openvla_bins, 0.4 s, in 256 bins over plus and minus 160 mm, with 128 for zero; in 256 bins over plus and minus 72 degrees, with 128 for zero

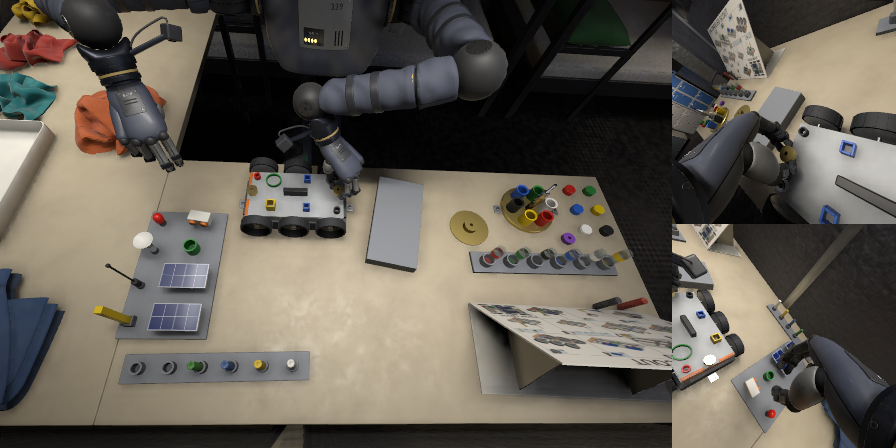R -317 -134 612, -6 45 89, 43 82 -39, 25, tips 15 27 124, 24 67 125, 6 67 125, -10 40 66, -21 39 59. L 6 -86 784, -7 47 88, -77 -59 25, 19, tips 16 -29 125, 24 -63 126, 6 -63 125, -10 -43 56, -22 -41 51. Base. Camera 744, 6 -46 -89

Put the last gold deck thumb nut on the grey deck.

128 128 128 128 128 128 66 128 128 128 128 128 128 128 128 128 128 128 128 128 128 128 127 131 133 128 128 128 10 128 128 128 128 128 128 128 128 128 128 128 128 128 128 128 128 128 128
